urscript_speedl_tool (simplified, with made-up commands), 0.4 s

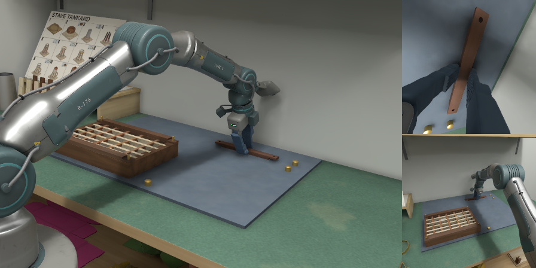R 176 477 1326, 21 93 32, 51 -38 77, 21. Base. Camera 506, 2 32 95, 100 -6 0

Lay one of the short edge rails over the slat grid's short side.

speedl(in_tool([0.012, 0.019, -0.102, 0.01, 0.05, -0.12]), a=5)
rq_move(255)
set_base([0.000, 0.000, 0.000])
